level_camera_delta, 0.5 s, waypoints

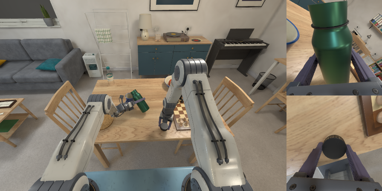R 151 720 458, 0 100 0, 92 0 -39, 57. L -16 658 667, 78 14 61, 49 -75 -45, 69. Camera 763, 0 67 74, 100 0 0

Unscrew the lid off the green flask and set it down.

R500526500501500500490 L499495501480499478490
